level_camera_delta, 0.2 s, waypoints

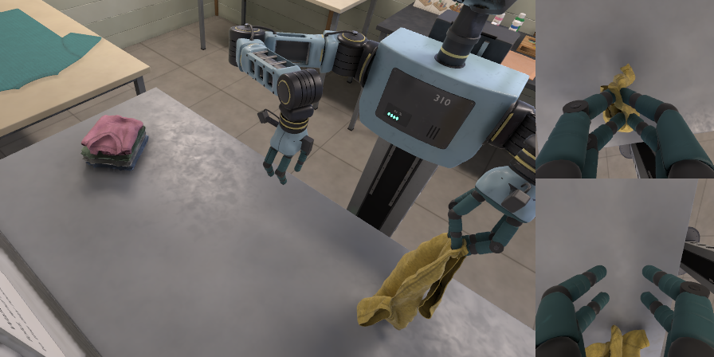R 90 566 544, 0 100 0, 64 0 77, 40, tips 19 -28 131, 19 28 131, -19 28 131, -19 -28 131. L 346 432 282, -35 91 -23, -69 -9 71, 0, tips 18 -1 128, 19 -10 133, -19 -5 132, -19 10 131. Base. Camera 787, 6 74 67, 100 -9 0

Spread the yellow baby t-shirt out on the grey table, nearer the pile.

R500500500500500500501t500500500i500500500m500500500r500500500 L492466515502488514500t500466469i500552439m500548441r500451446 B500500500
